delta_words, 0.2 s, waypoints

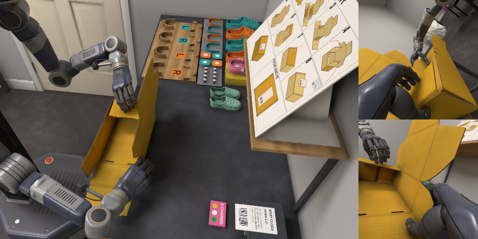R -127 813 509, 8 73 68, 61 -58 54, 46, tips 23 24 123, 20 85 125, 4 85 125, -12 87 122, -28 88 110. L -181 743 759, 36 86 -36, 6 37 93, 62, tips 14 -7 124, 21 -84 125, 4 -85 125, -12 -79 122, -28 -81 109. Base. Camera 1618, 2 73 68, 100 -2 0

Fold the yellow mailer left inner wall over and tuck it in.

R left 1 down 9 away 4 tipaway 0 open 15t492485502i501500501r500500500l500500500 L down 9 near 1 tipaway 2 tipright 1 close 17t501485499i500507501m500504500r500499500l500500500 B500500500
